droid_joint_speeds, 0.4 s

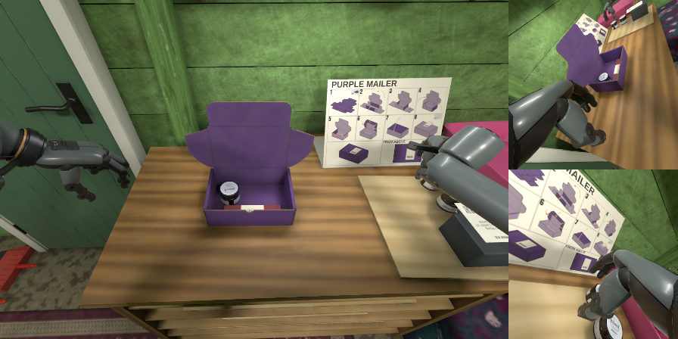R joints 12 74 -20 104 28 -61 67, 610 -488 129, 18 -11 -98, 84 -50 21, 67, tips 17 5 124, 27 88 125, 6 88 125, -13 40 66. L joints 1 55 22 130 86 -92 -18, 451 322 206, 1 -1 -100, -64 77 -1, 48, tips 16 -14 123, 27 -79 124, 6 -79 125, -13 -40 67. Torso joints 624. Base. Head 0 45. Camera 131 0 582, 71 0 -71, 0 -100 0

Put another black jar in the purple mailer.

[0.37, -0.17, -0.12, -0.78, -0.01, 0.01, -0.02, 0.30, 0.000, 0.000, 0.000, 0.000, 0.000, 0.000, 0.000, 0.000, 0.000, 0.000, 0.000, 0.000, -0.01, 0.00, 0.01, 0.00, 0.00, 0.00, 0.00, 0.50, 0.000, 0.000, 0.000, 0.000, 0.000, 0.000, 0.000, 0.000, 0.000, 0.000, 0.000, 0.000, 0.000, 0.000, 0.000, 0.000, 0.00, 0.00]
